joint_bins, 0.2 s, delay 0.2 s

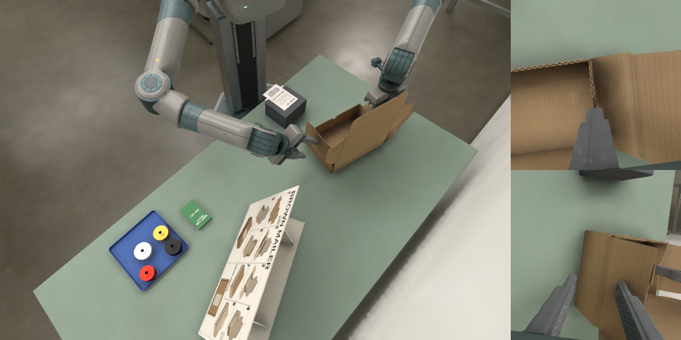R joints 78 41 -87 82 120 -60 25, 675 -124 100, -3 69 -72, -4 72 69, 55. L joints 93 28 -107 86 94 -75 60, 669 162 71, 0 0 -100, -5 100 0, 0. Torso joints 685. Base. Camera 1101 -507 1000, -43 18 -88, 47 88 -5

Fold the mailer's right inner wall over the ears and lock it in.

128 128 128 128 128 128 128 110 128 128 128 128 128 128 128 0 128 128 128 128
